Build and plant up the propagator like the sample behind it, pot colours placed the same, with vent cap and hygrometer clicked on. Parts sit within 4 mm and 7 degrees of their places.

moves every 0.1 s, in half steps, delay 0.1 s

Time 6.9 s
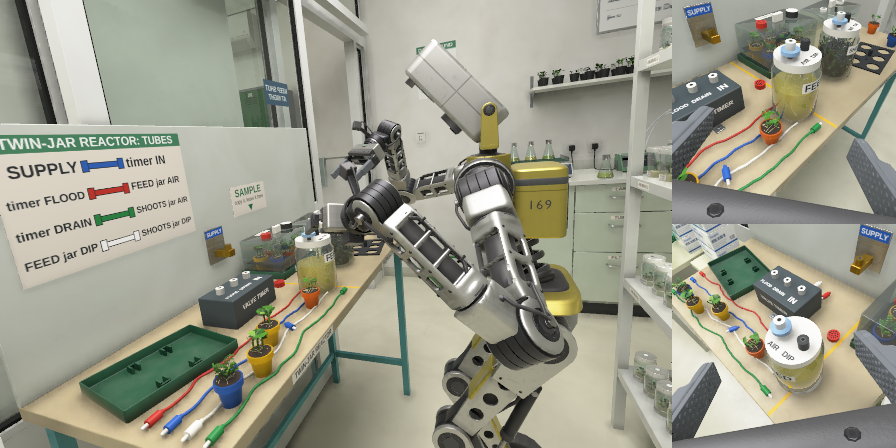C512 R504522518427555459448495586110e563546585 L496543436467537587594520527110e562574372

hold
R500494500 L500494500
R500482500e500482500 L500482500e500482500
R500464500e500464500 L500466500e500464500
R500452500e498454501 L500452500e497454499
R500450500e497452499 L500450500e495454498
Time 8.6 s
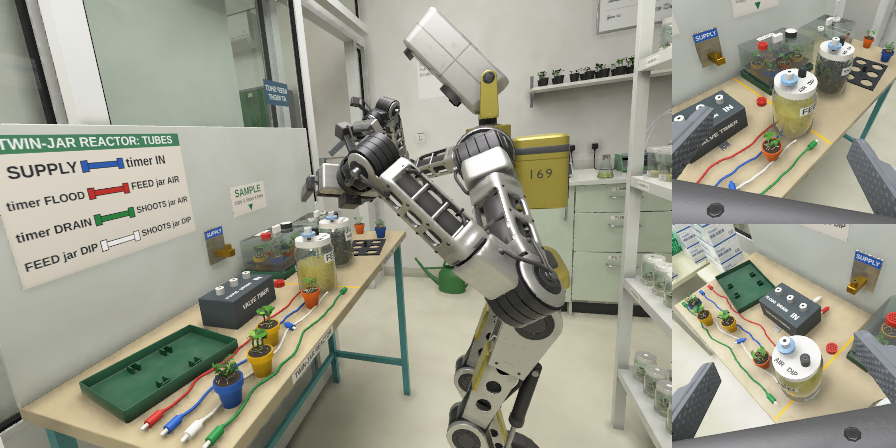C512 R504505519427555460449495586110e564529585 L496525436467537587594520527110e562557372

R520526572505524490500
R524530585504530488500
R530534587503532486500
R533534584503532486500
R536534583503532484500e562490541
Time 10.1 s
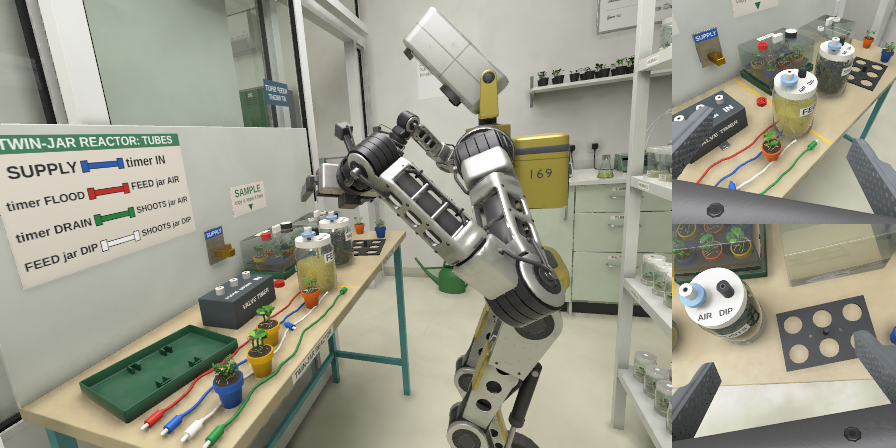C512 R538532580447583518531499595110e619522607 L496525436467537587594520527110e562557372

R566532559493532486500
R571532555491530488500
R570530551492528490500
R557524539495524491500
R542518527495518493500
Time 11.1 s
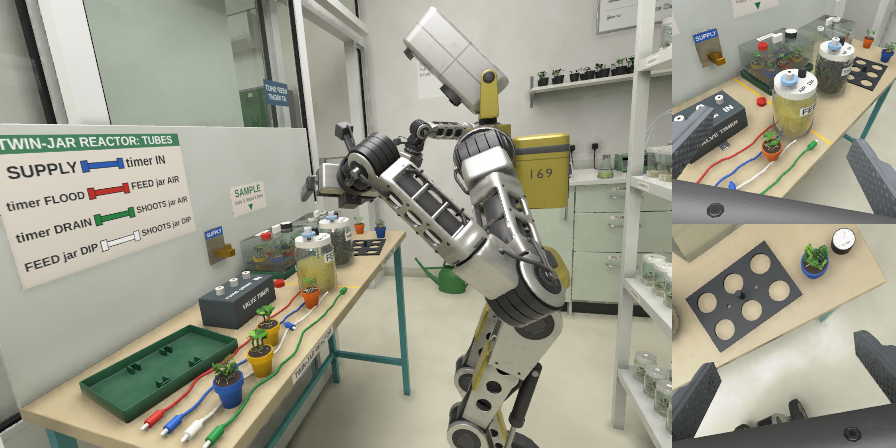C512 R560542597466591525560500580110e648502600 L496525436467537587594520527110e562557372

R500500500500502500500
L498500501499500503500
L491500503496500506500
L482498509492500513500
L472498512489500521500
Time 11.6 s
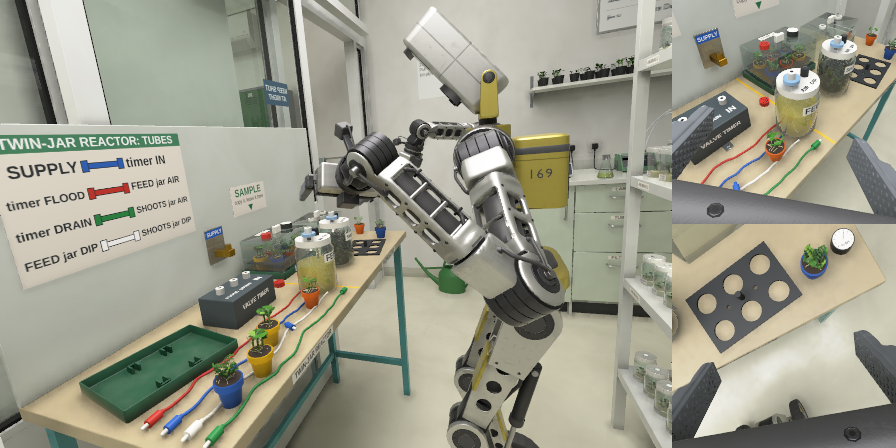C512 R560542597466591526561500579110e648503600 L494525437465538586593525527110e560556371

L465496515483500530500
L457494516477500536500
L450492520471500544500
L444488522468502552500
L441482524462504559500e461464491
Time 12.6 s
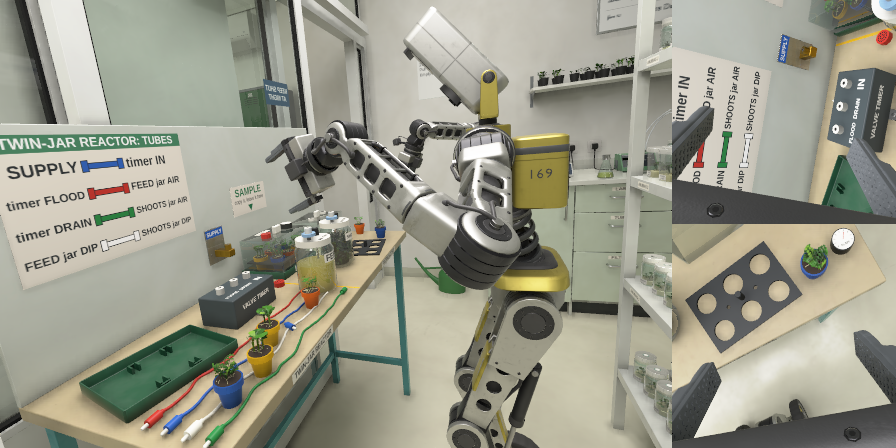C512 R560542597466591526561500579110e648503600 L466514449429533562516594469110e542534366

L464444530423516598500e478428493
L476442532415516601500e486422490
L489444534411518600500e490422495
L502452535406520600500e504420492
Re498506501 L514464533403522601500e512420491
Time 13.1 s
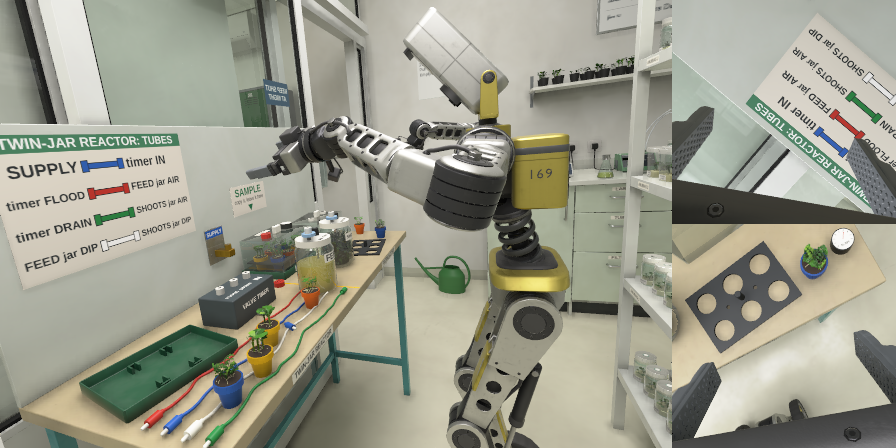C512 R560542597466591526561500579110e648503600 L460501456419510558447533422110e539518364

L524484530398524599500e521422494
L529498521396524595500e530424495
L531516510395524591500e537426497
L533534497395526587500
L534550481397526580500
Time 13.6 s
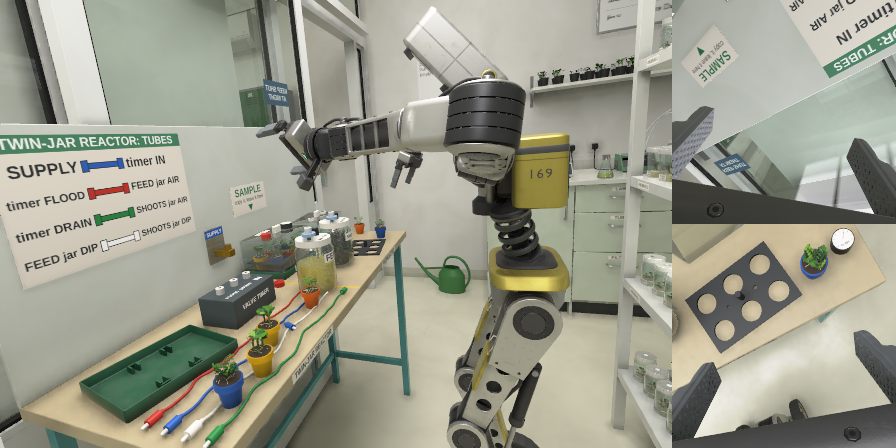C512 R560542597466591526561500579110e648503600 L468501462432506573464411474110e548493363

L534562464398526571500
L532570448399526562500
L529574432405526554500
L528574420409526544500
L529570411415526535500
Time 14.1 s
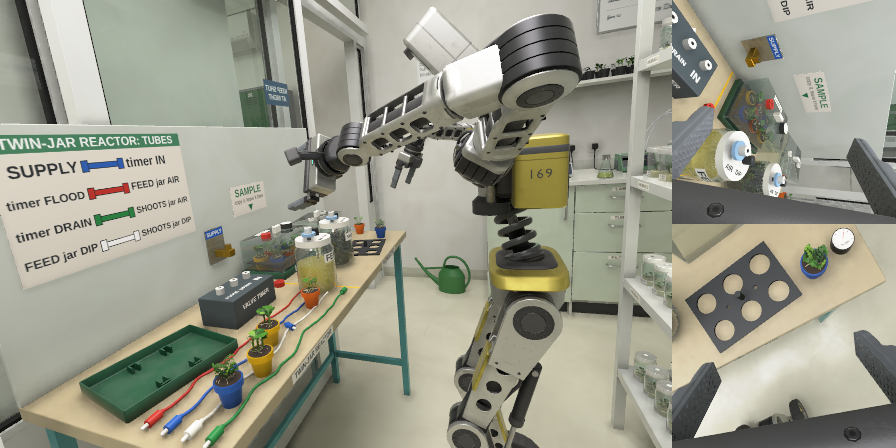C512 R560542597466591526561500579110e648503600 L477520446439538570522423560110e564480364

L530564408423524528500
L530558408431522521500e555482510
L531552410437518514500e550486509
L531544416446516509500
L528536426455514506500
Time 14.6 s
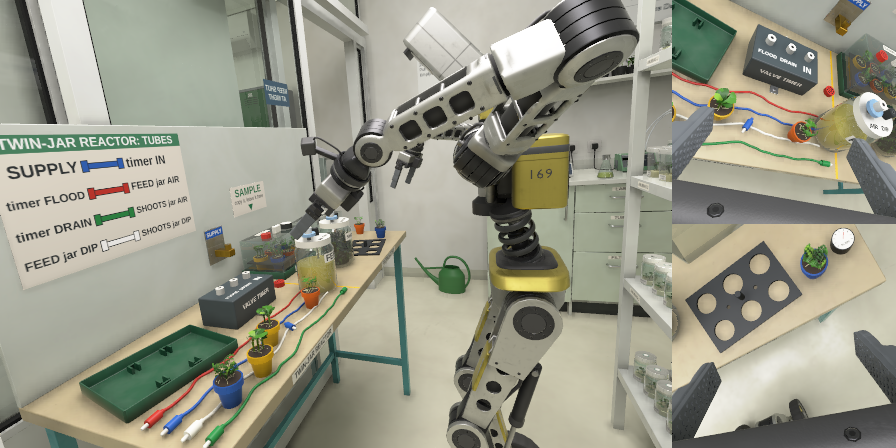C512 R560542597466591526561500579110e648504600 L484534424441563551545474585110e577476366

L526530437463512503500
L520522450471508502500e526496508
L515516465479506501500
L510510480487504500500
L505504492
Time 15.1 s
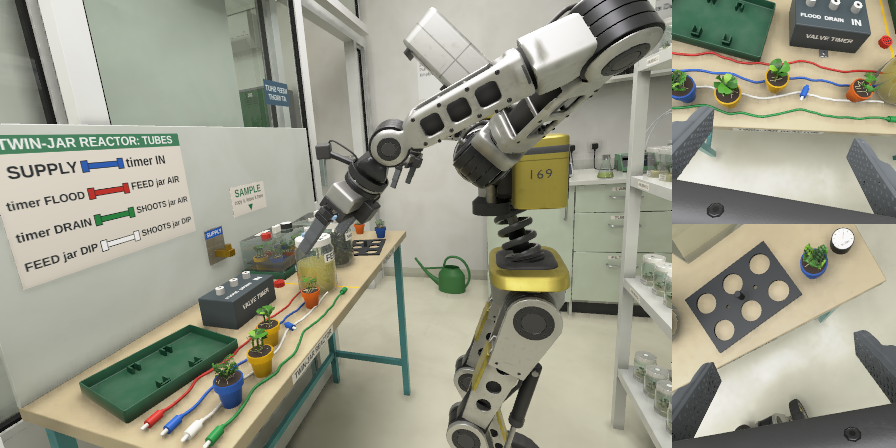C512 R560542597466591526561500579110e648504600 L490541410443574537554499584110e585475368

hold
hold
hold
Le499508496
Le503524486
Le505542479
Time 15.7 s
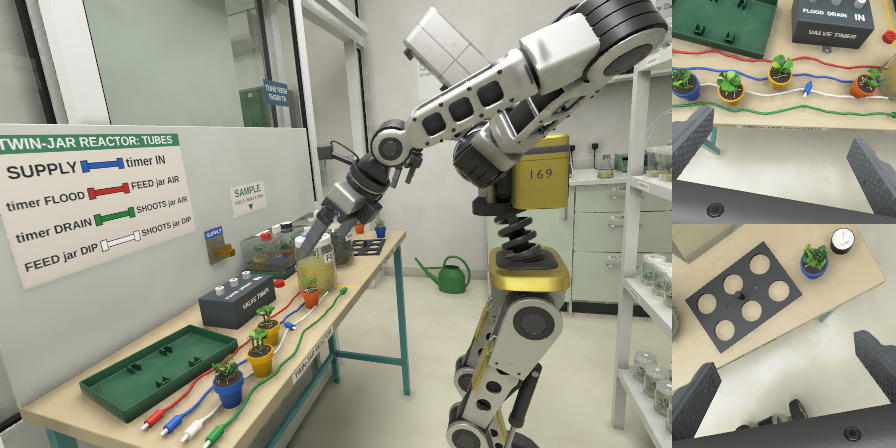C512 R560542597466591526561500579110e648504600 L491541410443574536554500584110e586477367

Le506550476
Le504554477
Le503556478
Le500556481
Le498562482
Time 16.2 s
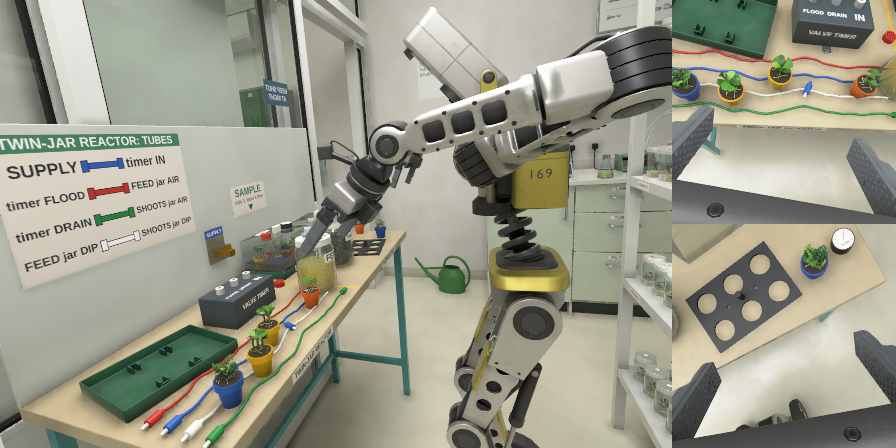C512 R560542597466591526561500579110e648503600 L491541409443574536554500584110e588488362

Le496562484
Le493562488
Le492560490
Le492546495
hold
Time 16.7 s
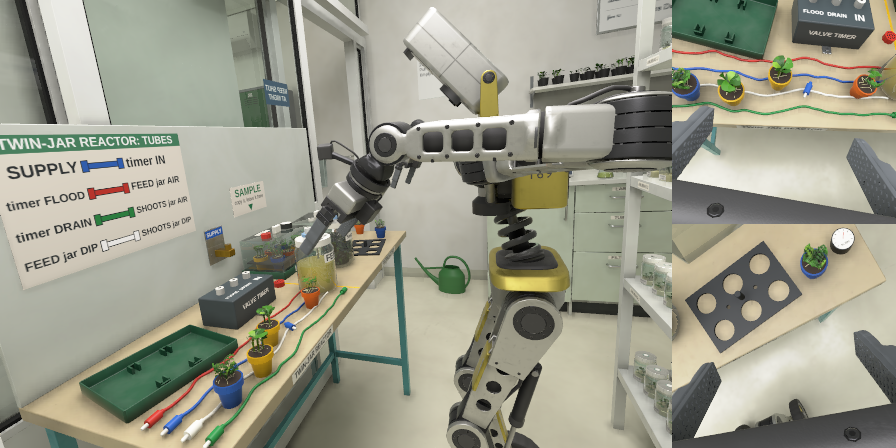C512 R560542597466591526561500579110e648504600 L491541409443574536554500584110e586507358

L500500500
hold
hold
B500500498
B500500491
B500500481
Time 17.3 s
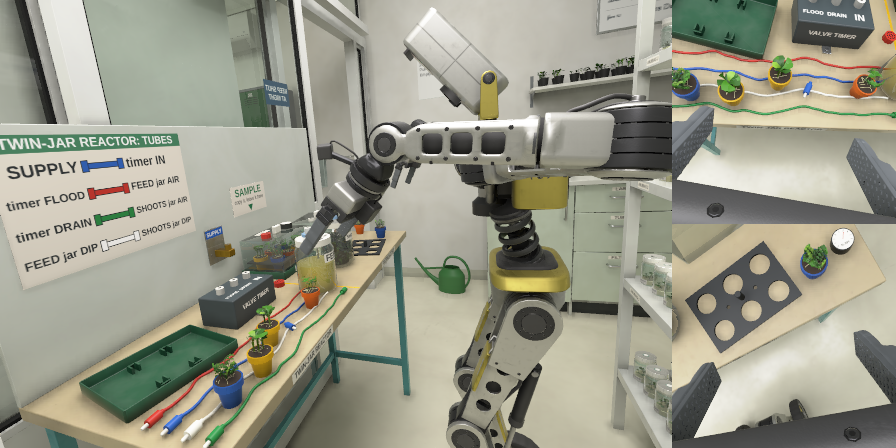C512 R560542598466591526562500579110e649504600 L490541410443574536554500584110e585507358

B500500470
R503500501 L499500503 B500500459
B500500450
B500500442
B500500435
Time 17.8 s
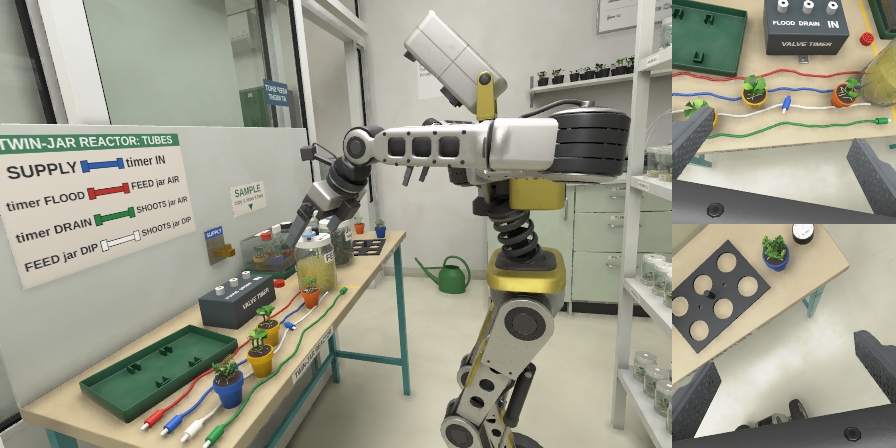C512 R578542603470591530572500569110e668504591 L482541428449574544566500575110e566507363

B500500430
B500500425
R502500499 B500500422
L500500503 B500500421
B500500422
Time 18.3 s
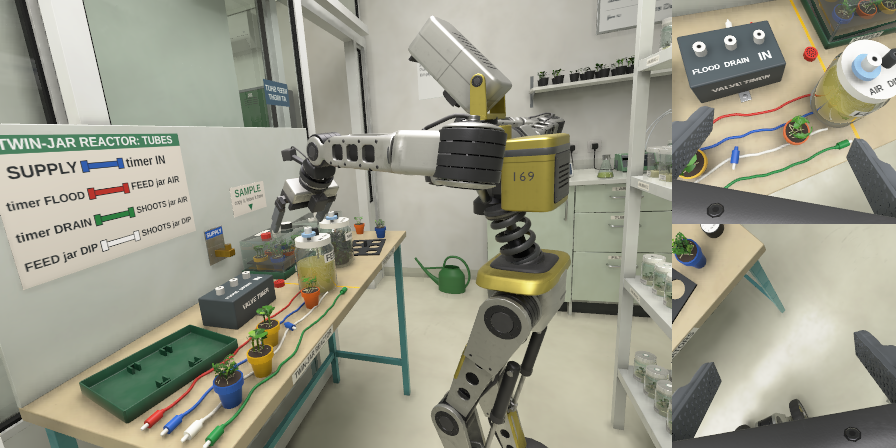C512 R614542605480591537588500547110e698503568 L473541464463574556584500554110e535507379

L500500500 B500500423
B500500426
B500500431
B500500438
B500500445
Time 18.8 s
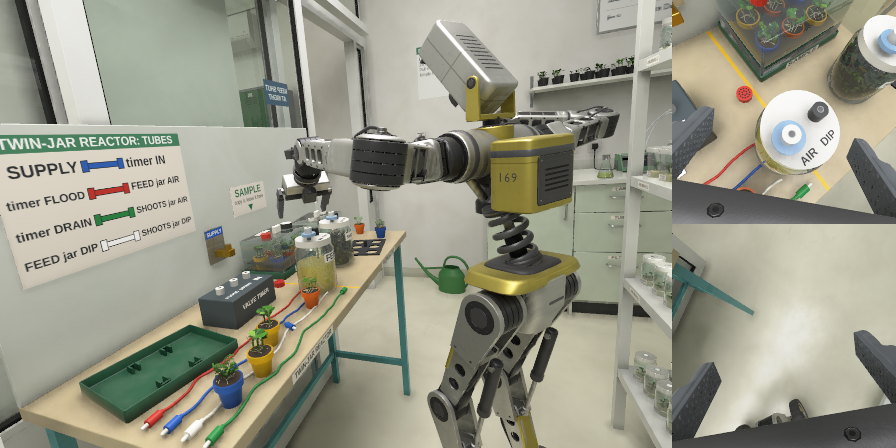C512 R646542599490591541597500523110e716503545 L474541498479574564595500531110e514507397

B500500453
R499500502 B500500462
L499500497 B500500473
B500500484
R497500501 L499500497
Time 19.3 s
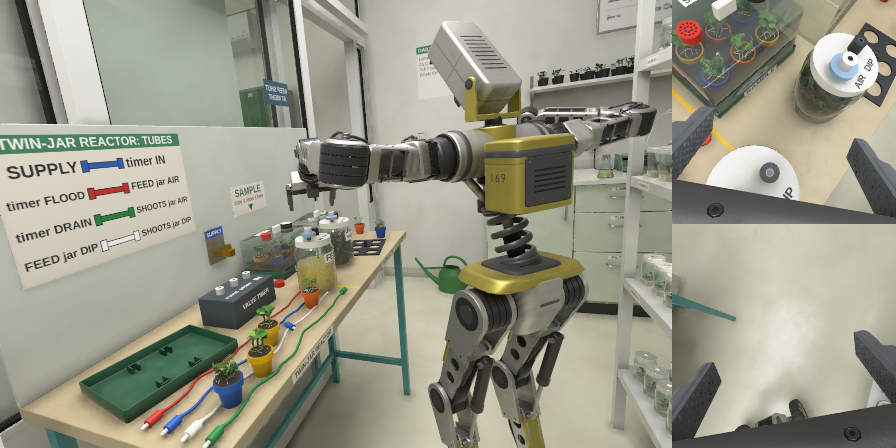C512 R666542590497591542600500506110e726504525 L479541520490574566599500515110e502507414

B507500499
B518500501
B530500501
R499502504 B541500501
B550500501
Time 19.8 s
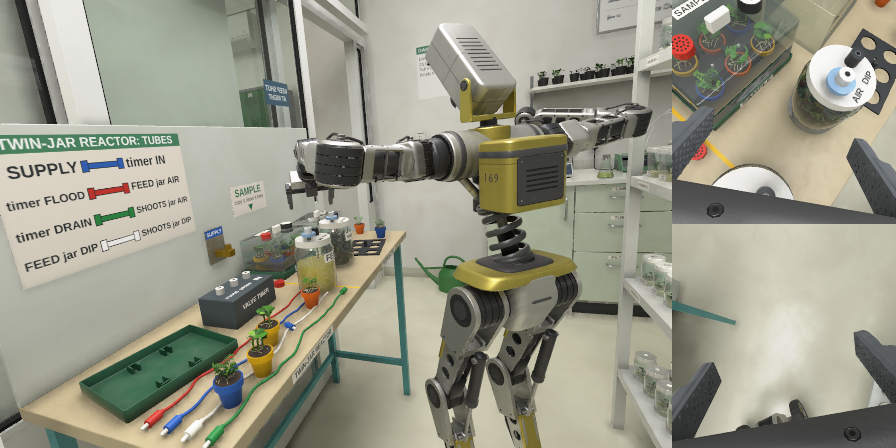C512 R664542597497590543600500505110e724504532 L477541526490574567599500515110e500507420

B557500501
B562500501
B564500501
L500500500 B565500502
B564500502
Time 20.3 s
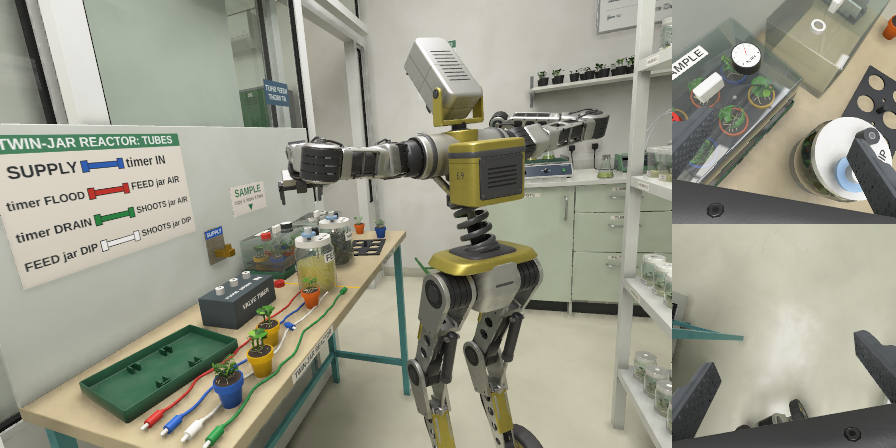C512 R653542630497591542600500506110e711504569 L466541559490574566599500515110e489507456

B560500501
B554500501
B546500501
B536500501
B525500501
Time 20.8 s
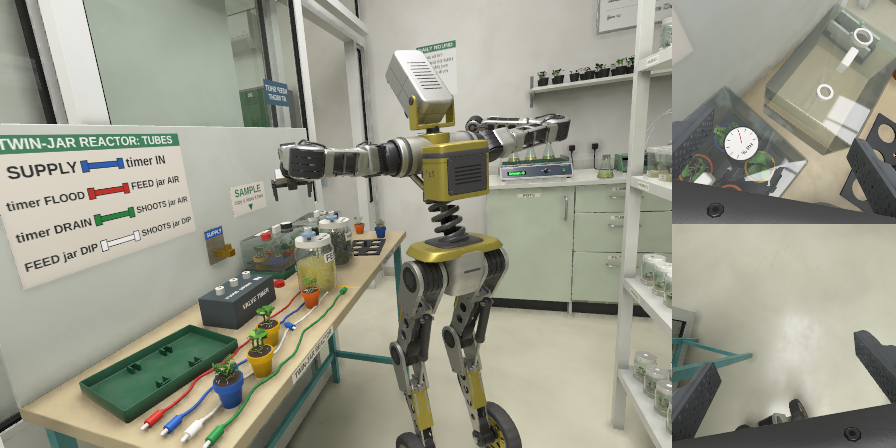C512 R643542659497591542600500506110e702504596 L456541586490574566599500515110e480507482

L501498496500500500500 B514500500
hold
hold
hold
hold
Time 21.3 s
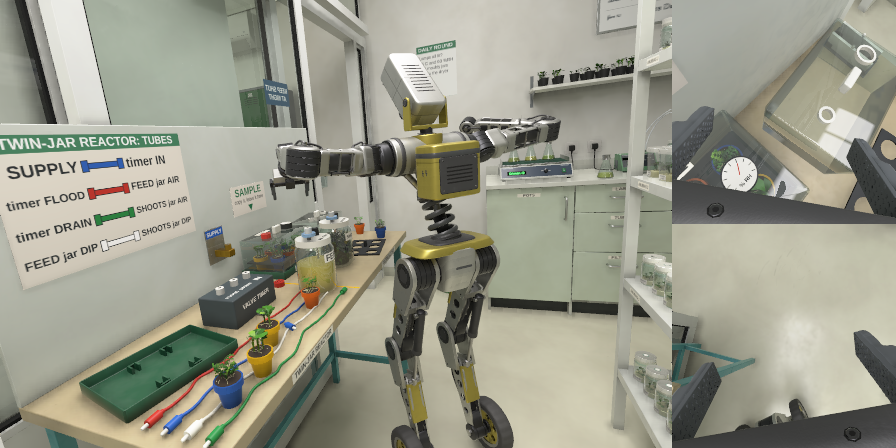C512 R641542663497591542600500506110e701504599 L455541591490574566599500515110e479507485

hold
E507498
E529493
E560487
E586481
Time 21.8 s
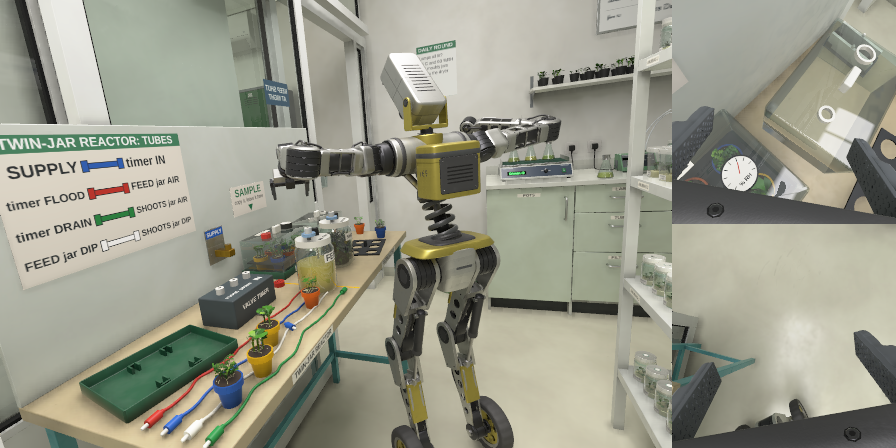C512 R641542663497591542600500506110e701504599 L455541591490574566599500515110e479507485

E594479
E579482
hold
hold
hold
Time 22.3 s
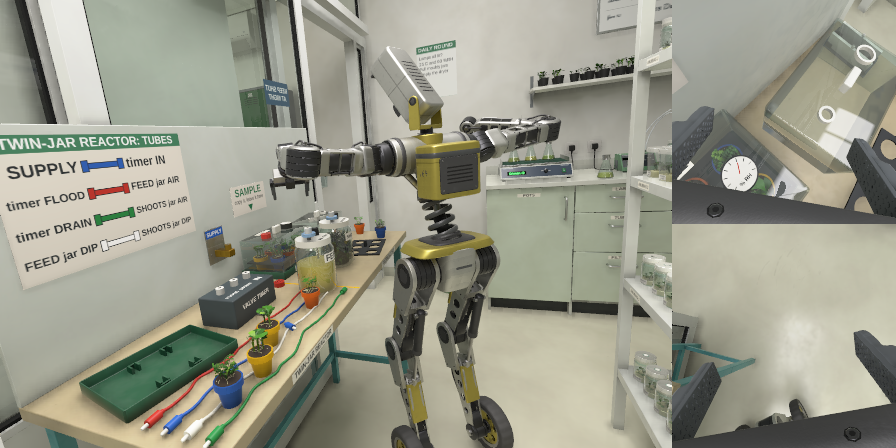C512 R641542663497591542600500506110e701504599 L454541591490574566599500516110e479507485

hold
hold
hold
hold
L498506525497492500460
L499514554496484498460
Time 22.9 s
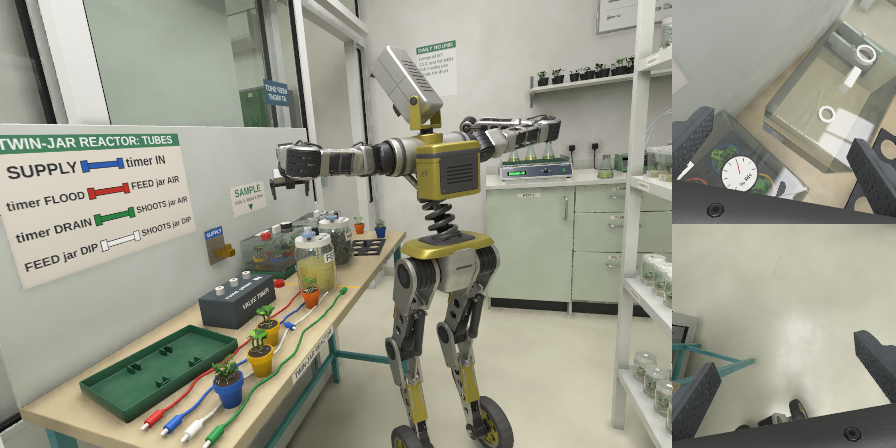C512 R641542663497591542600500506110e701504599 L454541593488575565598500518108e477506487

L500520579494478500460
L502524594493472498460
L505526600495468497466
L510526600495468497500
L515524599493468498500
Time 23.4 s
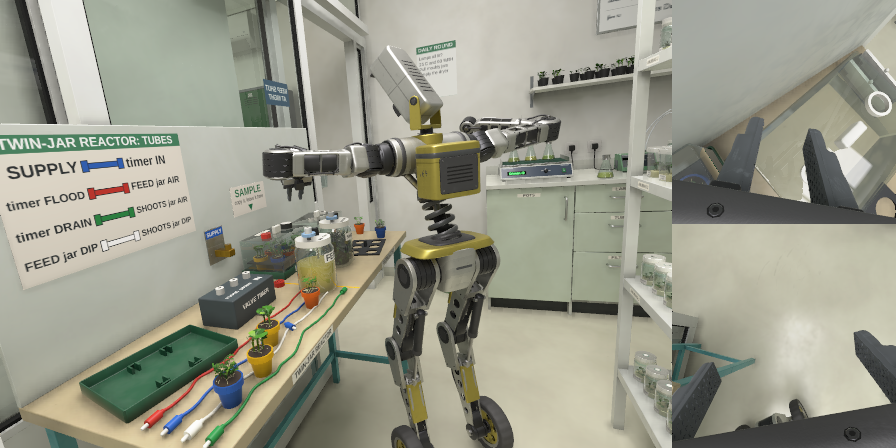C512 R641542663497591542600500506110e701504599 L455547615476579557592500539034e459507508

L519524598495468497500
L525526595493468495500e480544650
L529526594493468495500e499534650
L535526594495468497500
L541528592496468495500
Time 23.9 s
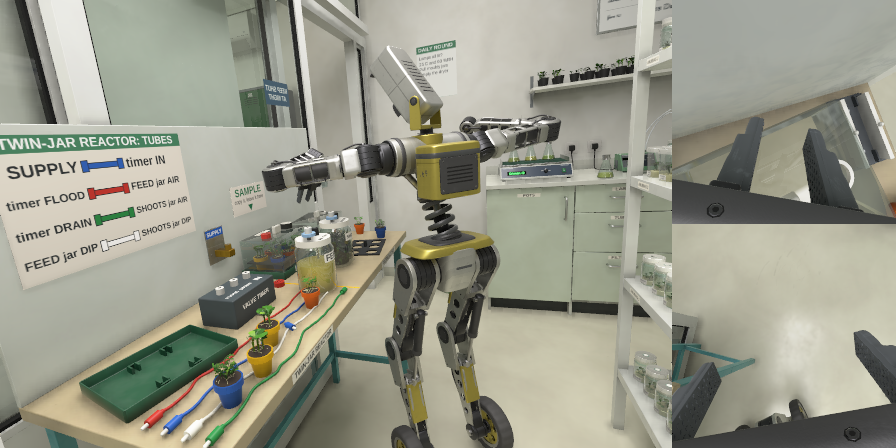C512 R641542663497591542600500506110e701504599 L461554641464583542576500565034e450519549

L544530589495470494500
L547530587495470494500
L551534583495470494500
L553536581498472494500
L554542577498472494500
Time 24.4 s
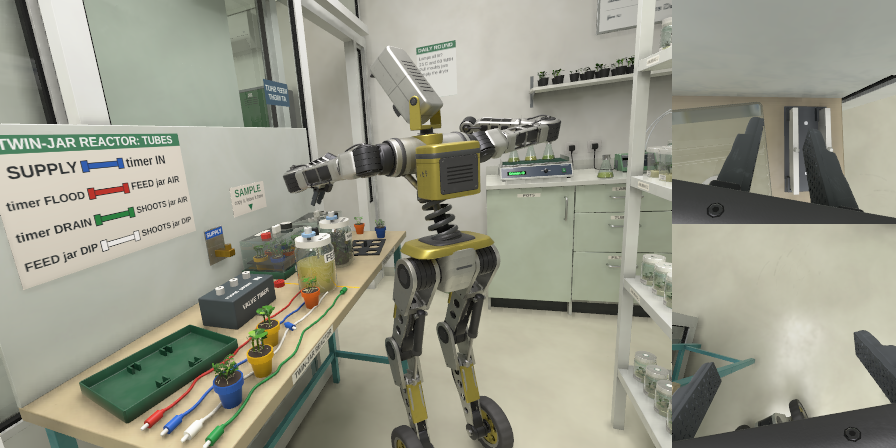C512 R641542663497591542600500506110e701504599 L473563664458587526554501584034e463526583

L554546570498474494500
L541546549499482496500
L525540529500490497500
L511524512
hold
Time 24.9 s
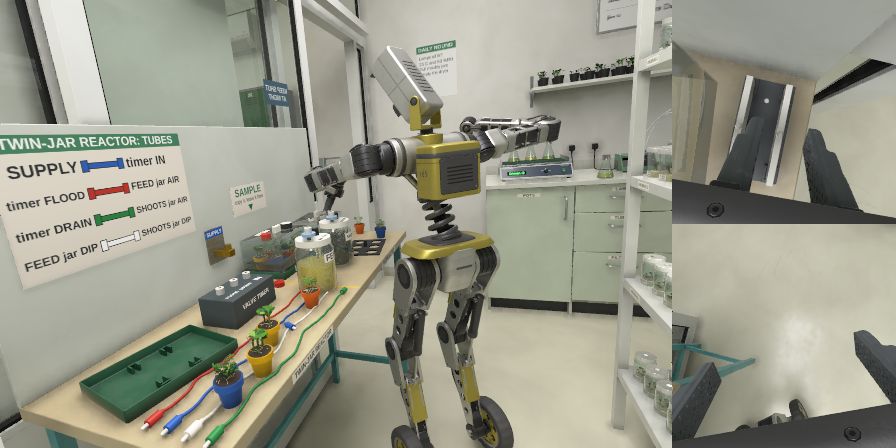C512 R641542663497591542600500506110e701504599 L484574678457589517538501593034e480529601

hold
hold
L496524501
L493548504
L493564504
L496570501
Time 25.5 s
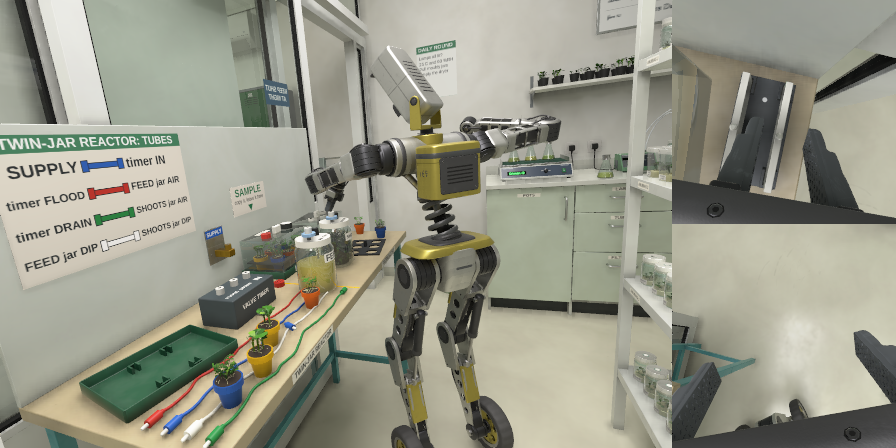C512 R641542663497591542600500506110e701504599 L483579678458589517538500592034e481532601

L499564498
L500552500
L501540502
L501530502
L500518500
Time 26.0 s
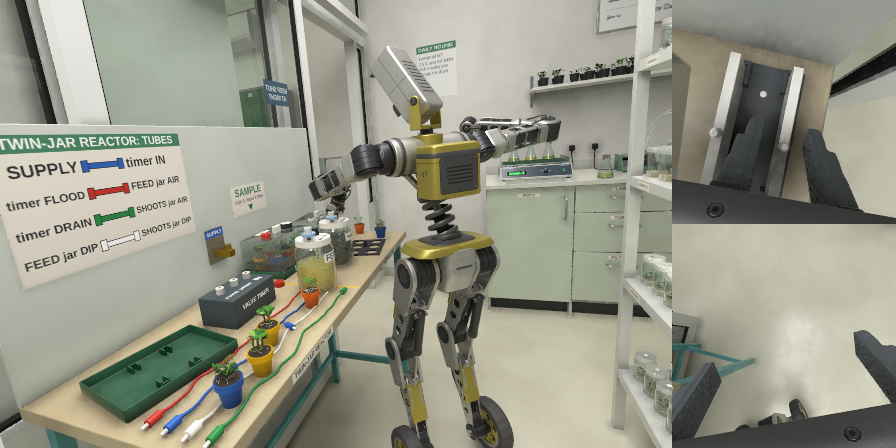C512 R641542663497591542600500506110e701504599 L483595679458589517538501592034e484539601

L499506498
hold
hold
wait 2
L500500500500500500466
hold
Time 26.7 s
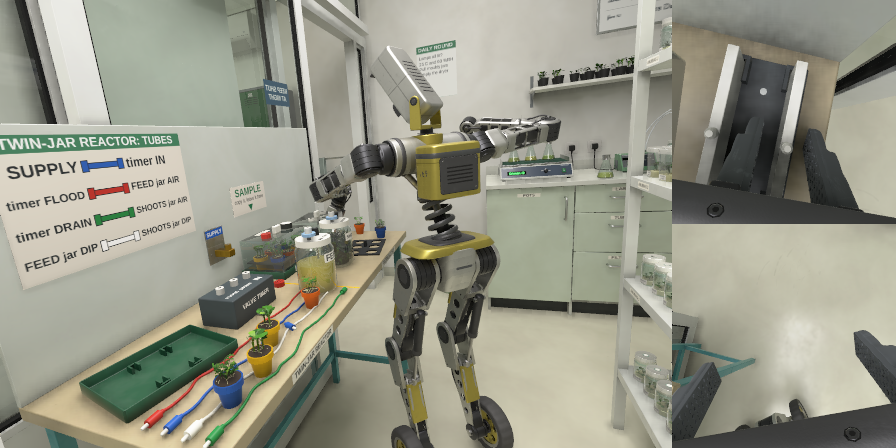C512 R641542663497591542600500506110e701504599 L483597678458589517539500592034e484539601

hold
hold
hold
hold
L500484500
L500460500
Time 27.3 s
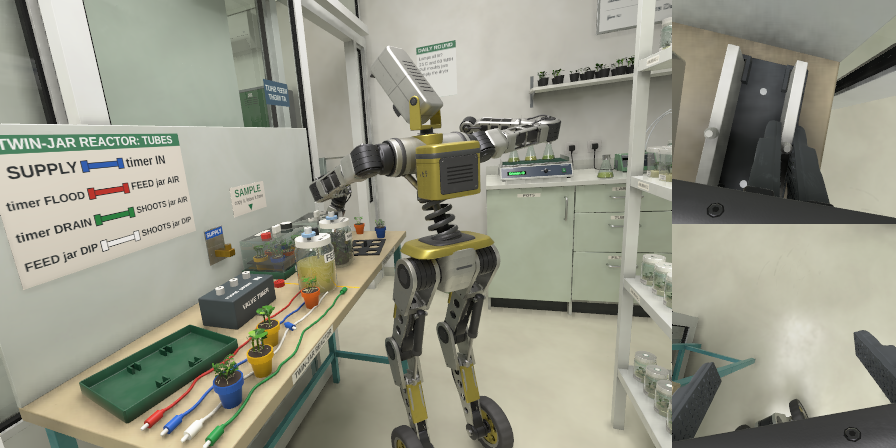C512 R641542663497591542600500506110e701504599 L483597678458589517539500592007e484539601

L498432494
L495412486
L489404475500502500500
L484408461500504500500
L478418445500506500500
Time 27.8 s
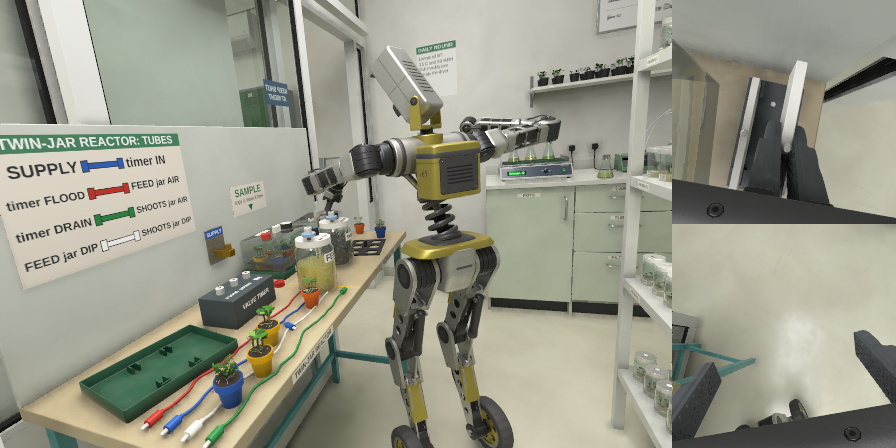C512 R641542663497591542600500506110e701504599 L480573673458589519540500592007e475530597

L473428433500508500500
L468436424499508498500
L466446418497510500500
L463456413498510501500
L463462410500510500500
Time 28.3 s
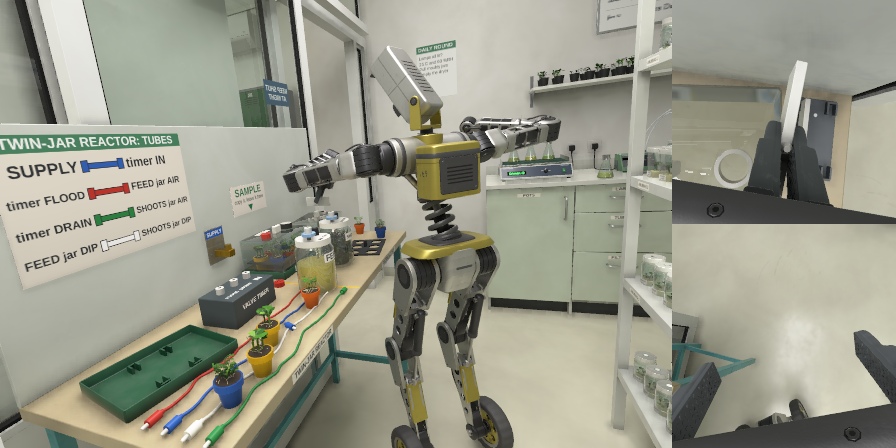C512 R641542663497591542600500506110e701504599 L472557652459589522548500588007e460524579

L464468407499510498500
L462472405497510500500
L462476405497510500500
L462478405499510498500
L459478405499510498500
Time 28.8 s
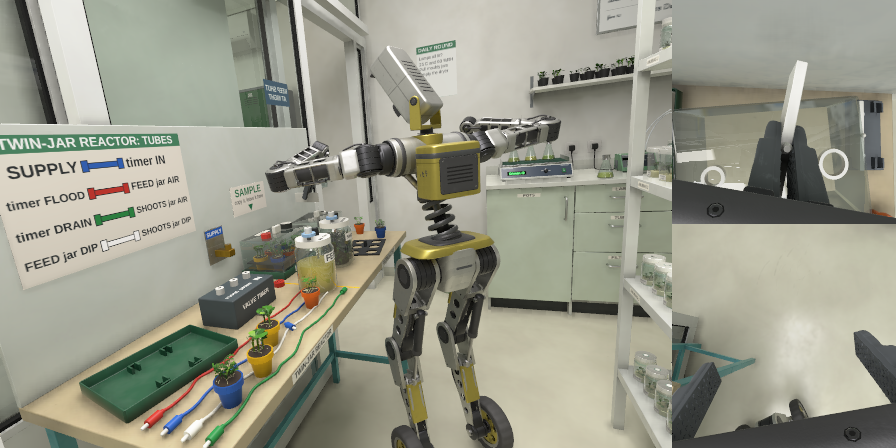C512 R641542663497591542600500506110e701504599 L463549629461589525555500583007e452521558

L459478405500510500500
L462480405500510500500
L462480405499510498500
L462480405499510498500
L462484405500510500500e553464379
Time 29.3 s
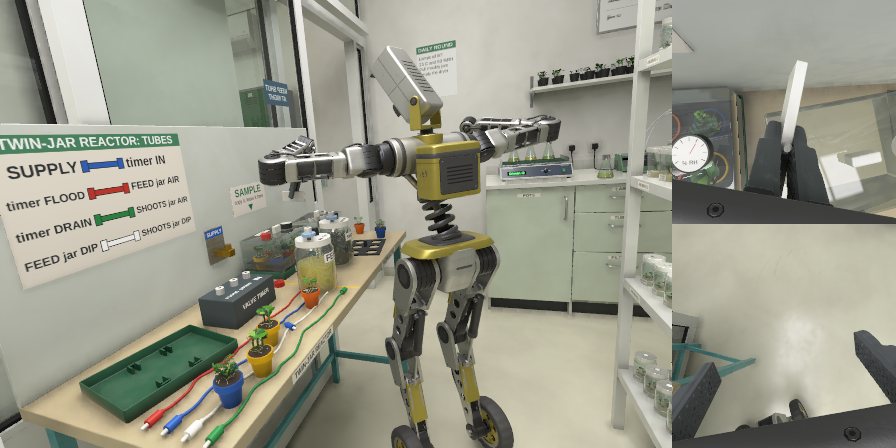C512 R641542663497591542600500506110e701504599 L451543601465589529564500577007e455509516

L467494420500508500500e554478397
L475506442500506500500
L485510465498504501500
hold
hold
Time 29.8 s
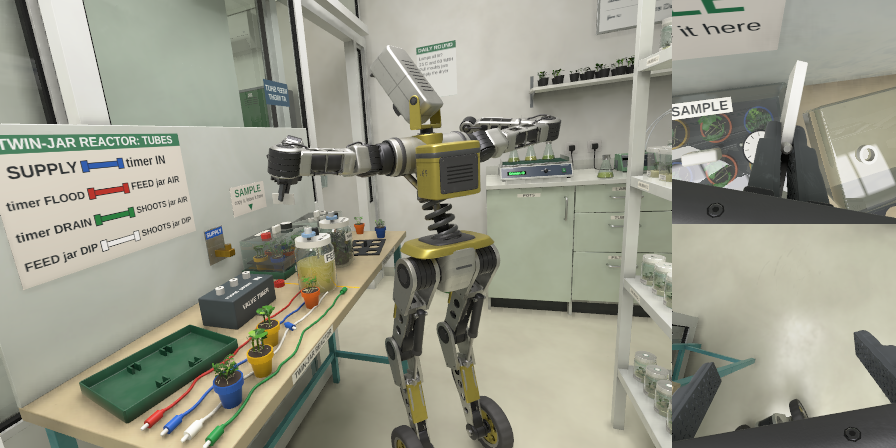C512 R641542663497591542600500506110e701504599 L446543587466589531568500574007e465506499

L500500500
hold
B497500500
B489500500
B477500500
B465500500
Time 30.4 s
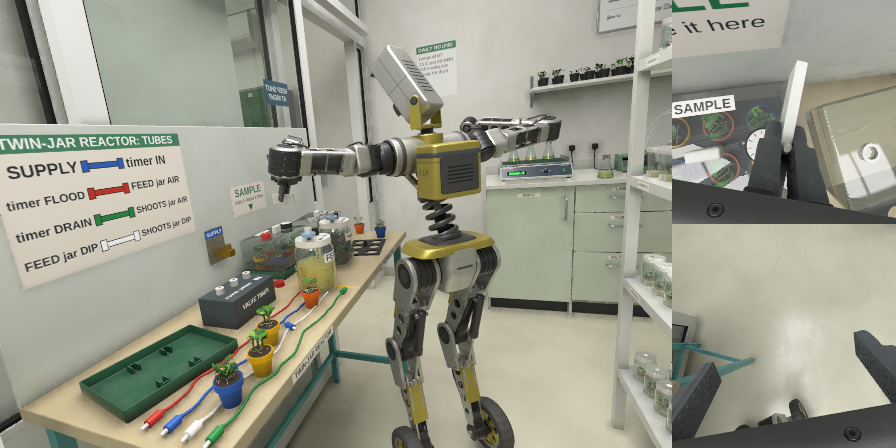C512 R641542662497591542600500506110e702504598 L446544586466589530568501574007e466506497

B455500500
B447500500
B441500500
B437500500
B435500500
